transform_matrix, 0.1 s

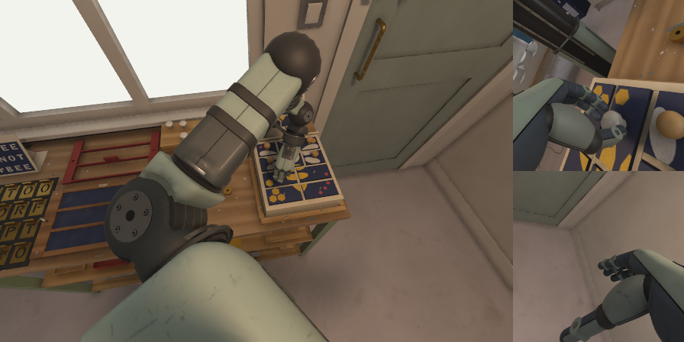R 430 -357 359, 0 0 -100, 100 0 0, 81, tips 13 -10 103, 18 89 104, 3 90 105, -11 90 102. L 409 261 107, 1 -2 -100, 90 43 0, 26, tips 22 -20 104, 20 -60 105, 5 -57 105, -8 -36 47. Base. Head 47 58. Camera 102 50 715, 36 38 -85, 73 -69 0
right matrix: 0.000 1.000 -0.002 0.430 1.000 0.000 0.001 -0.357 0.001 -0.002 -1.000 0.359; gripper: 0.081; thumb: 0.013 -0.010 0.103; index: 0.018 0.089 0.104; middle: 0.003 0.090 0.105; ring: -0.011 0.090 0.102
left matrix: -0.434 0.901 0.008 0.409 0.901 0.434 -0.023 0.261 -0.024 -0.003 -1.000 0.107; gripper: 0.026; thumb: 0.022 -0.020 0.104; index: 0.020 -0.060 0.105; middle: 0.005 -0.057 0.105; ring: -0.008 -0.036 0.047
base: 0.000 0.000 0.000
head: 0.816 1.019

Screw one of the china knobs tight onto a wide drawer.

right matrix: 0.000 1.000 -0.001 0.430 1.000 0.000 0.001 -0.357 0.001 -0.001 -1.000 0.359
left matrix: -0.535 0.845 0.009 0.403 0.845 0.535 -0.021 0.277 -0.023 -0.004 -1.000 0.129; gripper: 0.040; thumb: 0.016 -0.013 0.104; index: 0.020 -0.065 0.105; middle: 0.005 -0.065 0.105; ring: -0.008 -0.035 0.051
head: 0.814 1.018
